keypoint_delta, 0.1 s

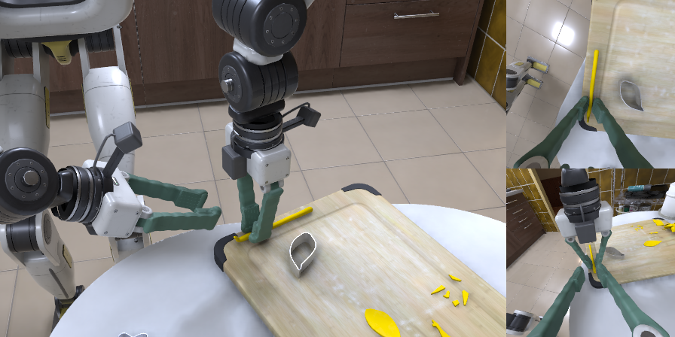R -65 524 597, 75 50 43, 50 0 -87, 25. L 10 591 633, 0 100 0, 49 0 -87, 8. Camera 1374, 1 61 80, 100 -1 0

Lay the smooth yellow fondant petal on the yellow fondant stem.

R500500500 L500498500503501494497501506
